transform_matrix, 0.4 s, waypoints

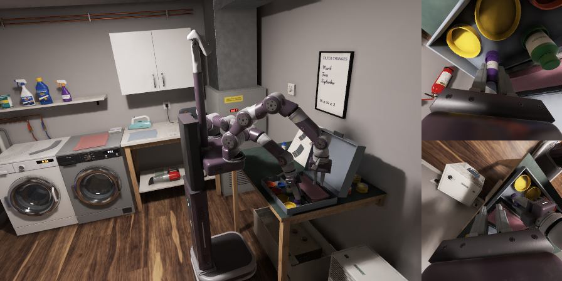R 365 -517 1062, 6 7 -100, -71 70 1, 20. L 348 -397 916, 23 -26 -94, 75 66 0, 24. Base. Camera -395 -1356 1724, 25 90 -37, 95 -30 -8
right matrix: -0.697 -0.714 0.061 0.365 -0.711 0.700 0.069 -0.517 -0.092 0.005 -0.996 1.062; gripper: 0.020
left matrix: -0.621 0.750 0.227 0.348 0.704 0.661 -0.260 -0.397 -0.345 -0.001 -0.939 0.916; gripper: 0.024
base: 0.000 0.000 0.000

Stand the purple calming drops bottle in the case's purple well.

left matrix: -0.621 0.750 0.228 0.348 0.704 0.661 -0.260 -0.397 -0.346 -0.001 -0.938 0.904; gripper: 0.020
